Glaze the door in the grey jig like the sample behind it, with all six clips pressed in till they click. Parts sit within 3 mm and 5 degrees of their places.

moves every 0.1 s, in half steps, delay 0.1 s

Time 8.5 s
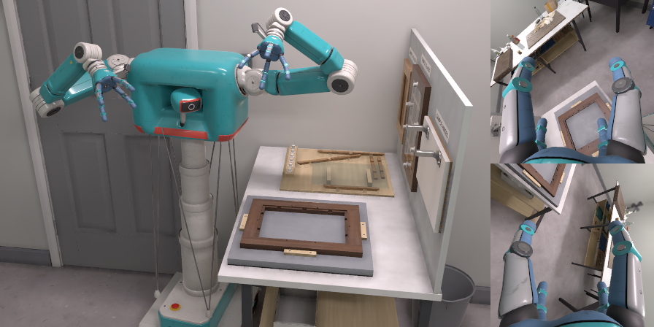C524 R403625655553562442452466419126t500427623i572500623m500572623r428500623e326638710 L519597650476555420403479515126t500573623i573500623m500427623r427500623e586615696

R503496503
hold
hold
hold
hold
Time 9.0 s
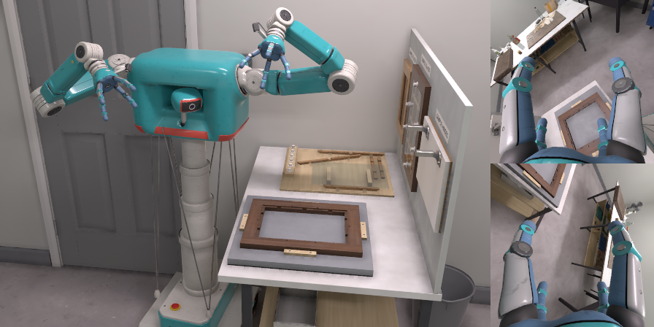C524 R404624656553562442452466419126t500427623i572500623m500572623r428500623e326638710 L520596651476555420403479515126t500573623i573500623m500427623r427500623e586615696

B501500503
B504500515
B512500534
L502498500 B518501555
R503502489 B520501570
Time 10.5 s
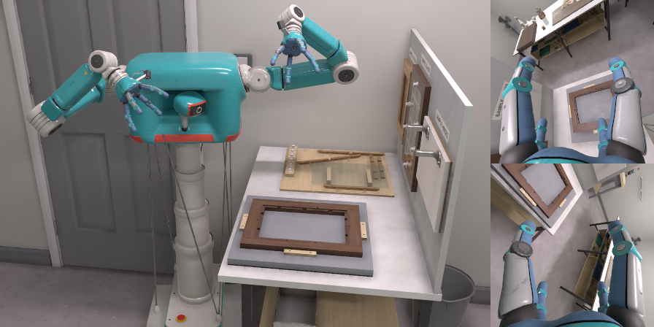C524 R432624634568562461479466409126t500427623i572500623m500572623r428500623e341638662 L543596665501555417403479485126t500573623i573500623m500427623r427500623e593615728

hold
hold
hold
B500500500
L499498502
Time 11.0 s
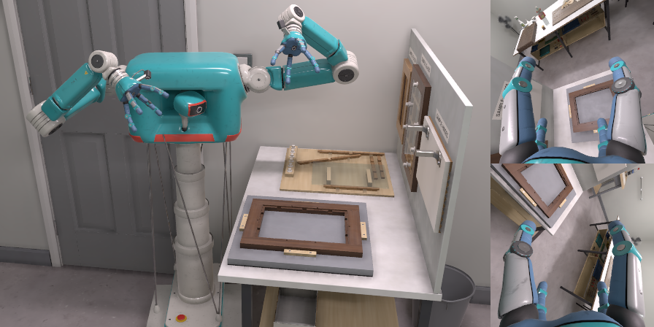C524 R432624634568562461478466409126t500427623i572500623m500572623r428500623e341638662 L543596665501555417403479485126t500573623i573500623m500427623r427500623e593614729

L494500501500502502500
L487504499501508506500
L479508497502512510500
L470510497503516514500
L463512499506518517500e501506504
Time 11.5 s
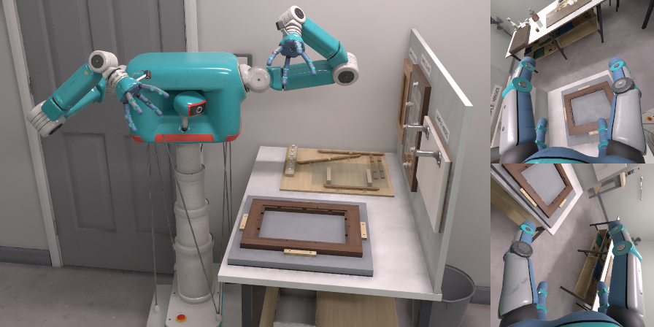C524 R432624634568562461479466409126t500427623i572500623m500572623r428500623e341638662 L539598664493556417404474490126t500573623i573500623m500427623r427500623e593616728

L453512501508522523500e501508504
L448512504507526527500e500516500
L442510506508528533500e501522496
L437506511509530539500e503528497
L434500516511530545500e502526501
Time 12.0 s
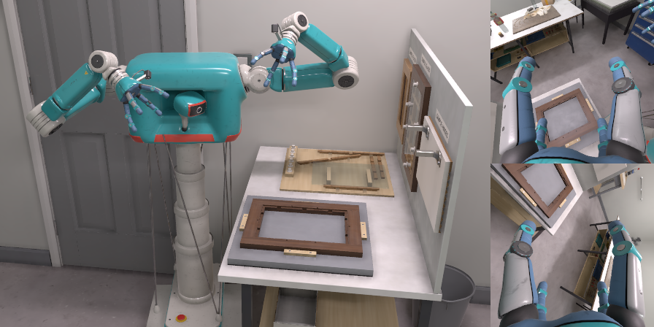C524 R432624634568562461479466409126t500427623i572500623m500572623r428500623e341638662 L523602665457555428415448511126t500573623i573500623m500427623r427500623e594620728

L433492520512530551500e502530500
L436480524513530554500e502530501
L442468524515528562500e500532500
L450456524516526568500e500536502
L464444523520524573500e499536504
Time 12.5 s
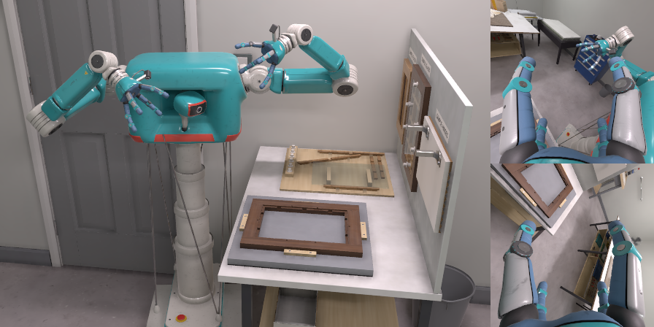C524 R432624634568562461479466409126t500427623i572500623m500572623r428500623e341638662 L505595671417527452460410519126t500573623i573500623m500427623r427500623e594628728

L481434517523520577500e500536508
L501428506526514582500e498540509
L523426492529510586500e495542505
L544428477534504589500e496542509
L564440460538500590500e494538510
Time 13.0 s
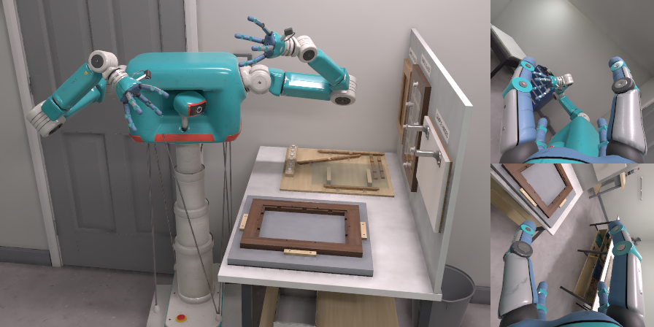C524 R432624634568562461479466409126t500427623i572500623m500572623r428500623e341638662 L506577672411474463528404498126t500573623i573500623m500427623r427500623e594636730

L584458447542494589500
L603480432546488590500
L613508423550486587500
L618538418555482583500e490538517
L618570418560478580500e490538519
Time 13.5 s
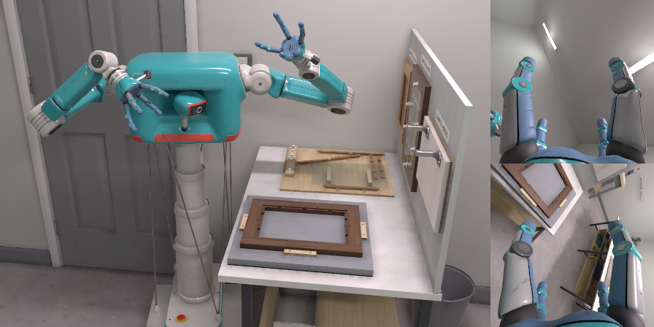C524 R432624634568562461479466409126t500427623i572500623m500572623r428500623e341638662 L533571654454438437589463472126t500573623i573500623m500427623r427500623e592647733

L612604426563476575500e489536521
L600630437566476570500e489534521
L587652452569476566500e487532522
L571666471571474557500e489528523
L557674488573474546500e489524521
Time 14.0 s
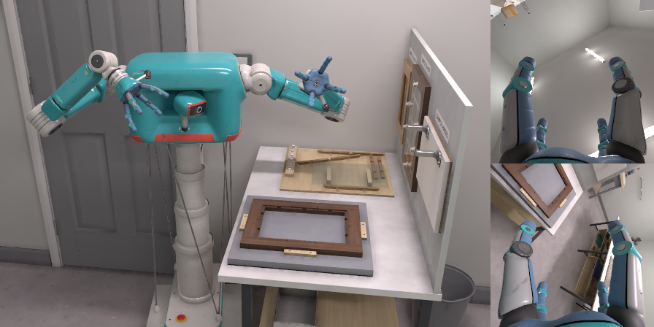C524 R432624634568562461479466409126t500427623i572500623m500572623r428500623e341638662 L563611634507484402590544499126t500573623i573500623m500427623r427500623e588658740

L543672508574476534500e492516518
L535666527573480522500e492514518
L528656541573484513500e494510516
L521640553572488507500e497504513
L515624562568494502500e497502511
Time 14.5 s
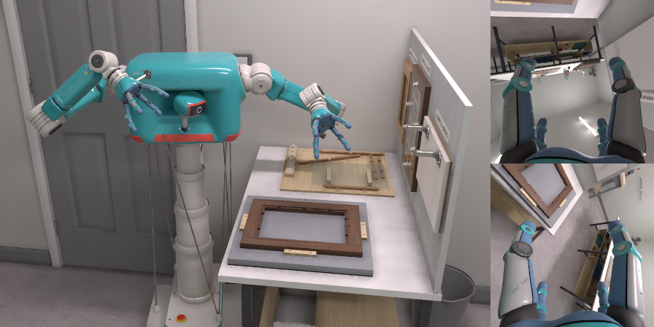C524 R432624634568562461479466409126t500427623i572500623m500572623r428500623e341638662 L572657641521551417576545547126t500573623i573500623m500427623r427500623e586662745

L511608569566498501500e498500511
L505592573562500500500e500498508
L503576573556502501500e500500508
L500564570550504502500e498500509
L497550564544506502500e498500509
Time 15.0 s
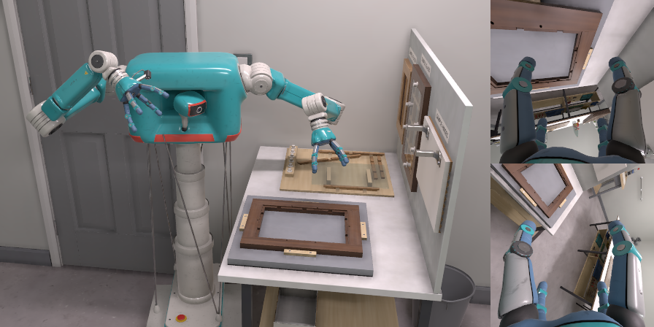C524 R432624634568562461479466409126t500427623i572500623m500572623r428500623e341638662 L573683661520587455577514562126t500573623i573500623m500427623r427500623e585662749

L497538556537506501500e499500506
L498530550532504503500e499502504
L499520539525504502500e501498504
L499512529519504502500e500500502
L498506519511502502500
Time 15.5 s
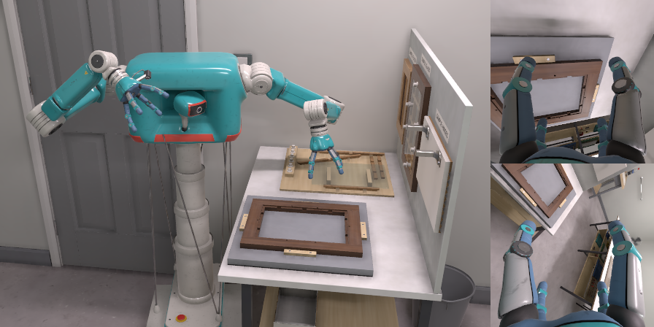C524 R432624634568562461479466409126t500427623i572500623m500572623r428500623e341638662 L573691673517596478580499560126t500573623i573500623m500427623r427500623e585662750

L498502509504500501500
hold
hold
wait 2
L500496502
L500494502
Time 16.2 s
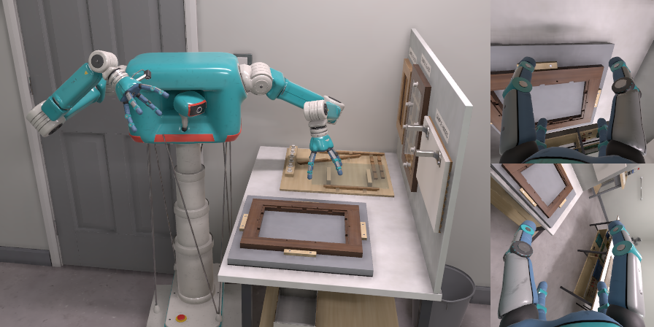C524 R432624634568562461479466409126t500427623i572500623m500572623r428500623e341638662 L572692674517597482580497560126t500573623i573500623m500427623r427500623e585662750

hold
hold
hold
L516498523t500492500i491500500m500509500r509500500e504476534
L534498547498500499500t500488500i488500500m500512500r512500500e505448573
L547498569494502493500t500489500i489500500m500511500r511500500e491448601
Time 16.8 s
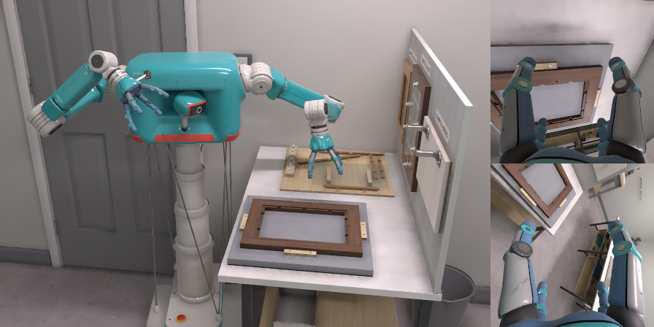C524 R432624634568562461478466409126t500427623i572500623m500572623r428500623e341638662 L575692677517597481580497560124t500569624i568500624m500432624r432500624e586657758

L557498581493502487500t500491499i490500499m500510499r510500499
L560498586493500481500t500494500i489500500m500511500r511500500
L562498586494498477500t500495500i489500500m500511500r511500500e436506604
L562496586498496476500t500495500i488500500m500512500r512500500e435504590
L564498585503496477500t500494500i488500500m500512500r512500500e434508576
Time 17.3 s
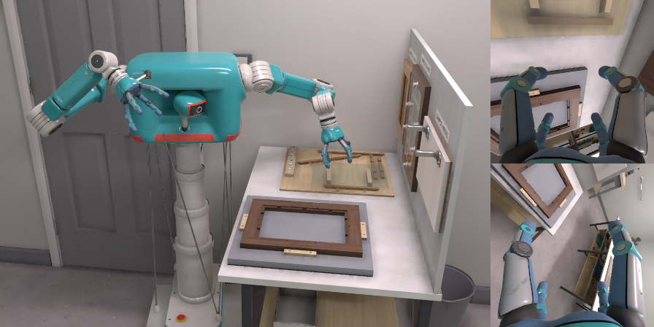C524 R432624634568562461479466409126t500427623i572500623m500572623r428500623e341638662 L591692699532592476579488560094t500556623i552500623m500448623r448500623e573654786

L564498585508496482500t500492500i488500500m500512500r512500500e433528555
L564498585513496487500t500491500i488500500m500512500r512500500e439540535
L563498584517496492500t500491500i488500500m500512500r512500500e450536524
L563498584517496494500t500492500i493500500m500507500r507500500e463522517
L564496585518496496500t500489500i495500500m500505500r505500500e470518511
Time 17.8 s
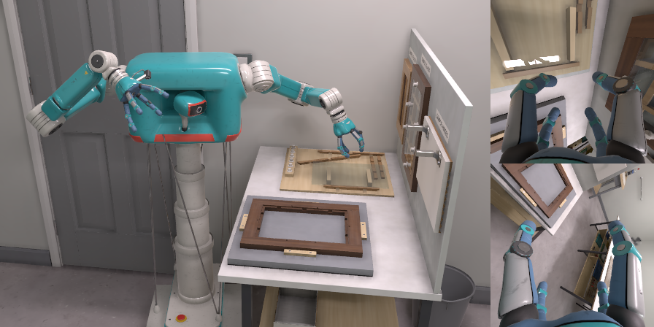C524 R432624634568562461479466409126t500427623i572500623m500572623r428500623e341638662 L610691723545588486574472561066t500544623i535500623m500465623r465500623e558661796

L562496586518496496500t500488500i496500500m500504500r504500500e478508511
L562498586517494494500t500496500e481510507
L562498586517494494500t500491498i482500495m500518495r518500495e487506505
L560498586516496498500t500496500i499500500m500501500r501500500e493510498
L560500586515496503500t500490497i488500496m500512496r512500496e502498500
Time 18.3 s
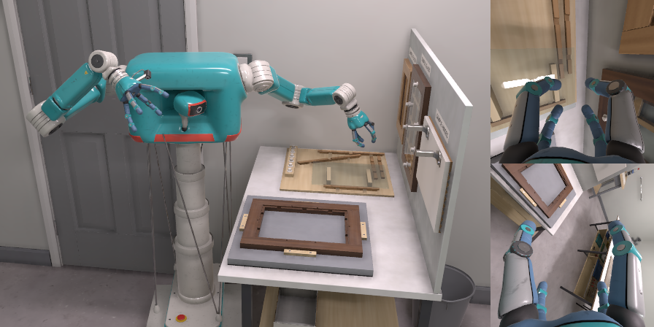C524 R432624634568562461479466409126t500427623i572500623m500572623r428500623e341638662 L627691747549587502570459559043t500532623i524500622m500476622r476500622e554663798

L558506581510498516500t500499501i507500502m500493502r493500502e520478499
L555512575505498528500e538466495
L549520568500498533500
L544528562496498536500
L540540556494498536500
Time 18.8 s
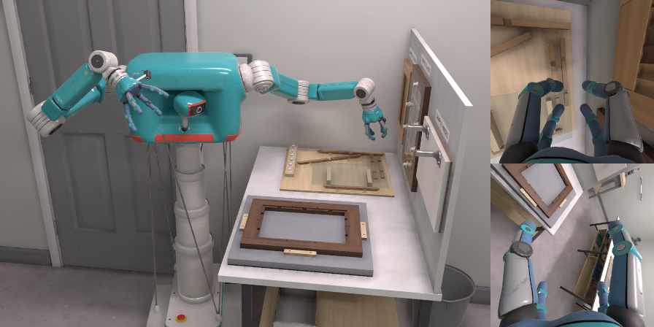C524 R432624634568562461479466409126t500427623i572500623m500572623r428500623e341638662 L640695766533594508576469558044t500529623i528500623m500472623r472500623e560658796

L534552549492500535500
L528566541491500531500
L520576532494498526500
L511570522496498517500
L505556511
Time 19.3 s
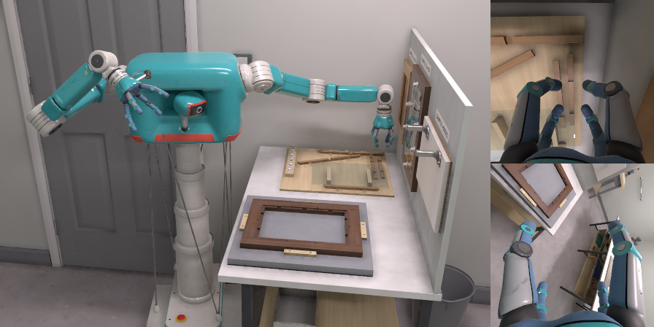C524 R432624634568562461478466409126t500427623i572500623m500572623r428500623e341638662 L648711777503600501581497559045t500529623i529500623m500471623r471500623e575654784

L499536506500500502500
L499518502
L500506502
L500502500
hold
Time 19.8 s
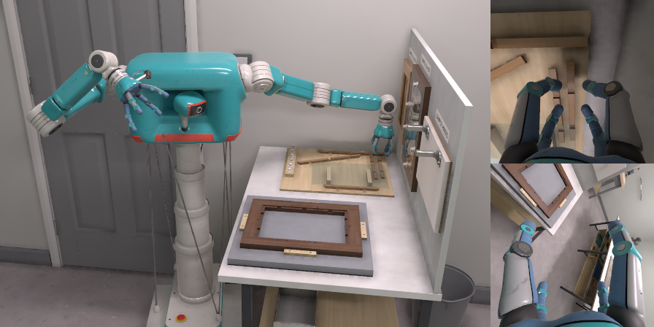C524 R432624634568562461479466409126t500427623i572500623m500572623r428500623e341638662 L649721779500600500581500559045t500529623i529500623m500471623r471500623e577656778

hold
hold
L498510499498498499500t500494500i495500500m500505500r505500500
L495520495497498497500
L494524493497498497500t500494500i494500500m500506500r506500500
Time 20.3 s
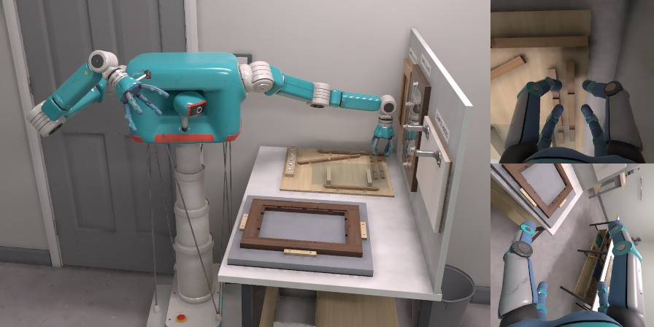C524 R432624634568562461479466409126t500427623i572500623m500572623r428500623e341638662 L649722778500600500581500559044t500528623i529500623m500471623r471500623e577657778

L496520493497498497500t500498499i498500499m500502499r502500499
L497516495t500494498i491500497m500509497r509500497
L498510499t500499500i498500500m500502500r502500500
Lt500494498i492500497m500508497r508500497
Lt500490496i485500494m500515494r515500494
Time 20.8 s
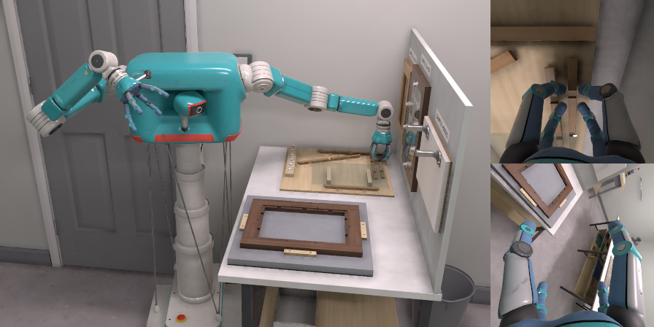C524 R432624634568562461479466409126t500427623i572500623m500572623r428500623e341638662 L648727777502600498580500560028t500521622i520500622m500480622r479500622e575660778

Lt500501501i501500501m500499501r499500501
hold
hold
L501498498t500505501i507500502m500493502r493500502
L501500498
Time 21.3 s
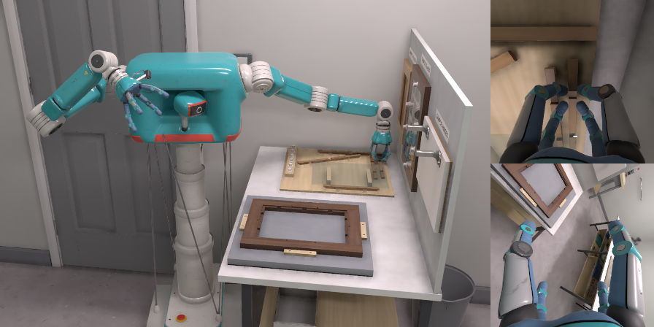C524 R432624634568562461479466409126t500427623i572500623m500572623r428500623e341638662 L648727777502600498580500560027t500521623i520500623m500480623r480500623e575660778

hold
hold
hold
L500502500
L500506500
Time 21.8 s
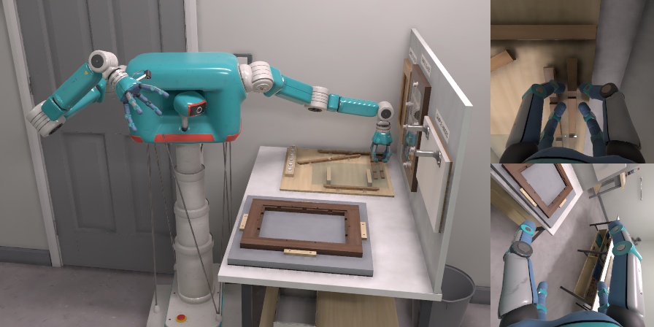C524 R432624634568562461479466409126t500427623i572500623m500572623r428500623e341638662 L648728776502600498580500560033t500523623i523500623m500477623r477500623e576660778

L500506500
L500506502
L499504502
L500502500
L500500500
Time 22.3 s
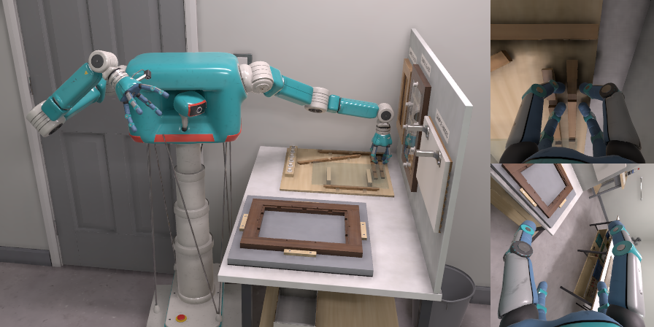C524 R432624634568562461479466409126t500427623i572500623m500572623r428500623e341638662 L648730776502600498580500560033t500523623i523500623m500477623r477500623e576661777

hold
hold
Lt500495500i495500500m500505500r505500500
hold
L498500500498500500500t500495500i494500500m500506500r506500500
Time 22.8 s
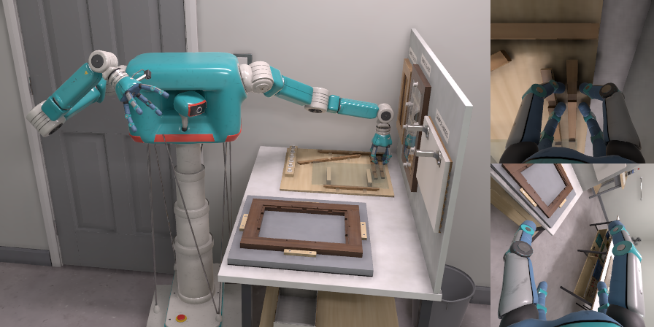C524 R432624634568562461479466409126t500427623i572500623m500572623r428500623e341638662 L648730776502600498580500560030t500521623i522500623m500478623r478500623e576661777

L498502500t500495500i494500500m500506500r506500500
Lt500495500i494500500m500506500r506500500
Lt500499499i497500499m500502499r502500499
Lt500493496i489500494m500511494r511500494
Lt500487492i480500488m500520488r520500488
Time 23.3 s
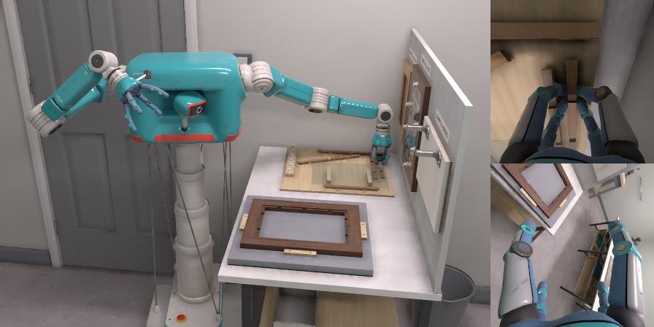C524 R432624634568562461479466409126t500427623i572500623m500572623r428500623e341638662 L647730776502600497580500560021t500517624i517500624m500483624r483500624e576661777

Lt500483491i476500485m500524485r524500485
hold
Lt500485492m500522487
hold
L500496502500498500500
L503492503500494500500
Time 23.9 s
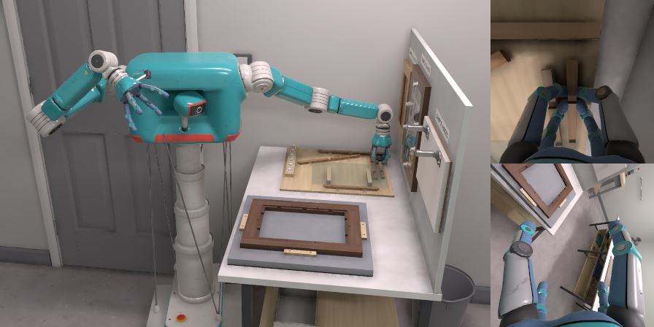C524 R432624634568562461479466409126t500427623i572500623m500572623r428500623e341638662 L647730776502600497580500561017t500515622i515500622m500485622r484500622e576661777

L506488507500486500500
L506490507500478500500
L504494507500472500500
L504496507500470500500
L504496509500474500500
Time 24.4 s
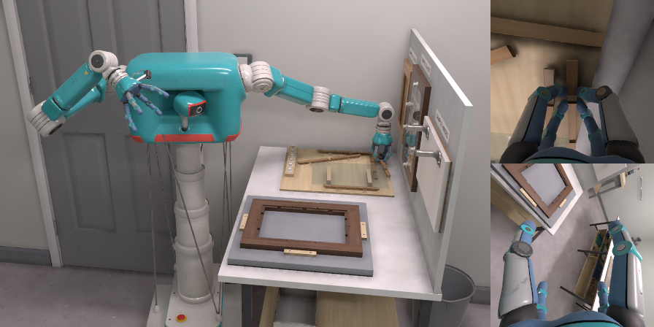C524 R432624634568562461479466409126t500427623i572500623m500572623r428500623e341638662 L649729778502600497567501574017t500515622i515500622m500485622r484500622e577660776

L506498507500480500500
L503498503500486500500
L500494502
L499488502
L500472502
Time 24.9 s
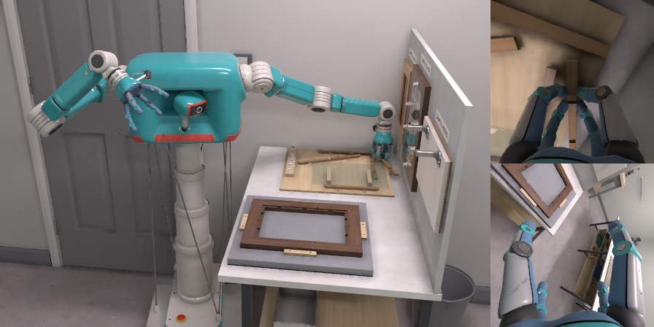C524 R432624634568562461479466409126t500427623i572500623m500572623r428500623e341638662 L650728779502600498556501583017t500515622i515500622m500485622r484500622e578659775

L500454498
L491432488501500496500
L480420478502502491500
L468434462503504487500e452512551
L459454448504504483500
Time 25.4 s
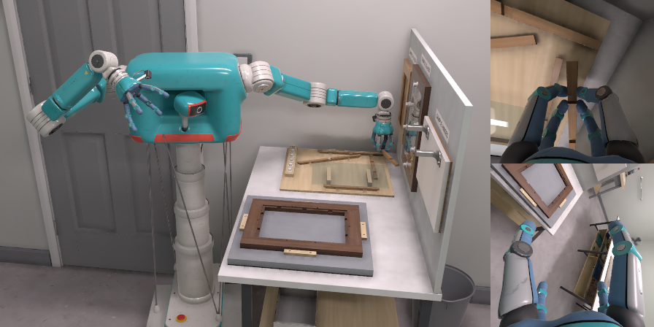C524 R432624634568562461479466409126t500427623i572500623m500572623r428500623e341638662 L648714777505600498557498582017t500515622i515500622m500485622r484500622e573657784

L452466437505502476500
L441476428505504470500
L433484419505506468500
L429490412503506470500
L431494410500508475500e456542498
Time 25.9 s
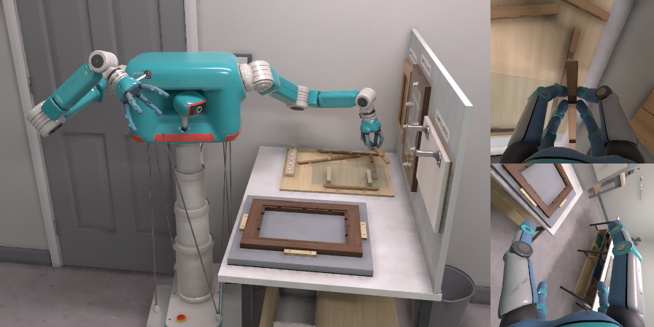C524 R432624634568562461478466409126t500427623i572500623m500572623r428500623e341638662 L632706757531595503557479580017t500515622i515500622m500485622r485500622e554667795

L431498412500508482500e471540489
L432498414498506492500e488532482
L430498416499508502500e504526474
L431498418498508509500e513524468
L431498418497508513500
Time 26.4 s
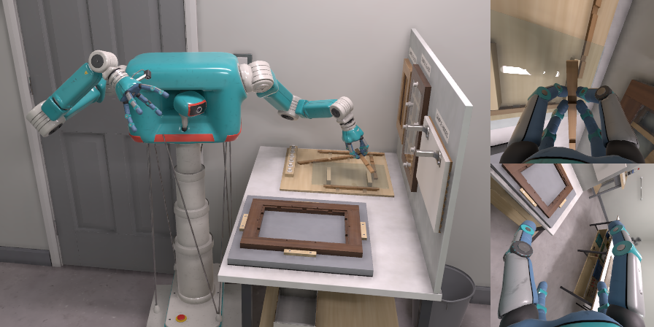C524 R432624634568562461479466409126t500427623i572500623m500572623r428500623e341638662 L615705736540591501559473576017t500515622i515500622m500485622r485500622e551674791

L428498416497508515500e535504467
L427498419497508513500e552478477
L426498421499508513500e564466476
L426498423499508513500e570462465
L426498423499508513500e571462454
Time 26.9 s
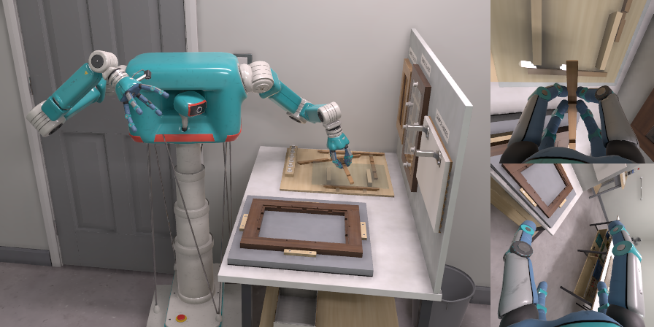C524 R432624634568562461479466409126t500427623i572500623m500572623r428500623e341638662 L592705711528596497568482571017t500515622i515500622m500485622r485500622e566671781

L424498424497506511500e570462442
L422498424497506511500e571458425
L423498426499506513500e566460414
L420498425499508513500e561460401
L421500427501506514500e550464391
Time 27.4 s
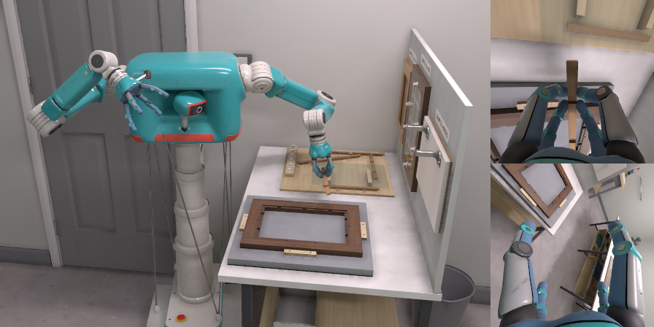C524 R432624634568562461478466409126t500427623i572500623m500572623r428500623e341638662 L571705690518598495574491567017t500515622i515500622m500485622r485500622e584660759

L421500427502506516500e532480385
L421500427501506514500e514500386
L418502425503506514500e497518385
L421506427505504511500e487522388
L421516428504504509500e478520390
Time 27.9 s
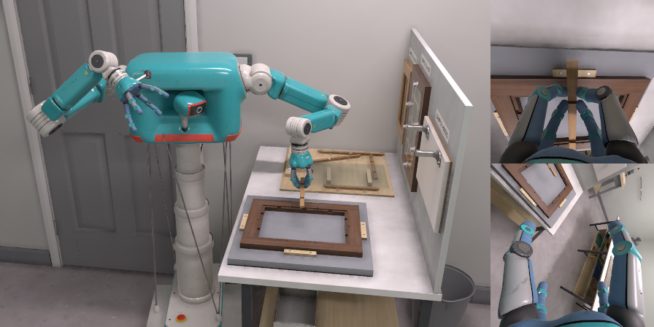C524 R432624634568562461478466409126t500427623i572500623m500572623r428500623e341638662 L550706672506600497578497563017t500515622i515500622m500485622r485500622e588659734

L426528433504504507500e467530405
L437538445501504506500e460540429
L461544466
L482538486
L493524496
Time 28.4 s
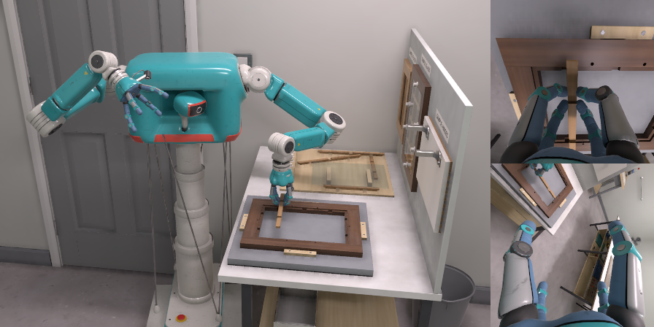C524 R432624634568562461478466409126t500427623i572500623m500572623r428500623e341638662 L532716656501600500580499560017t500515622i515500622m500485622r485500622e579668712

L498512500
L500504502
hold
hold
hold
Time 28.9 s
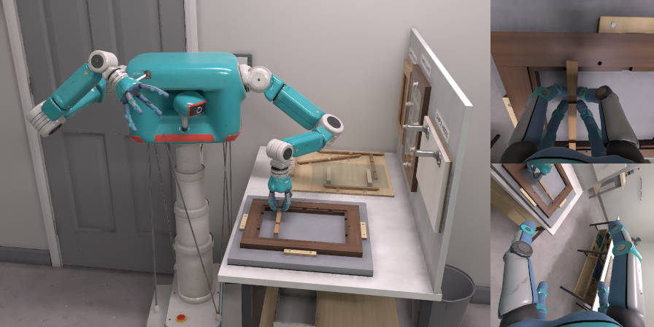C524 R432624634568562461479466409126t500427623i572500623m500572623r428500623e341638662 L532719656500600500580500560017t500515622i515500622m500485622r485500622e578669712

hold
L491502490498502500500
L485506481494504501500
L488506486
L497506497
hold
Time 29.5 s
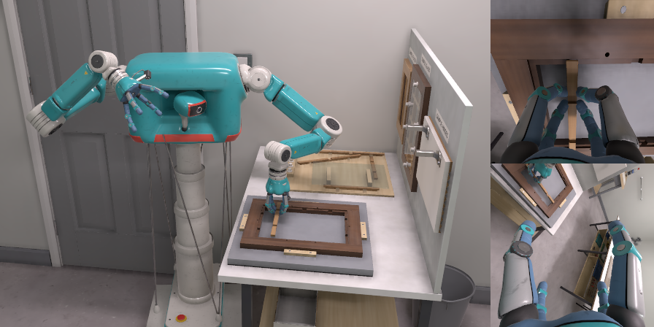C524 R432624634568562461479466409126t500427623i572500623m500572623r428500623e341638662 L530720653500600497581502559017t500515622i515500622m500485622r485500622e577671711

hold
L500498500
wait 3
L499498502
L499500502
L500504502498498500500
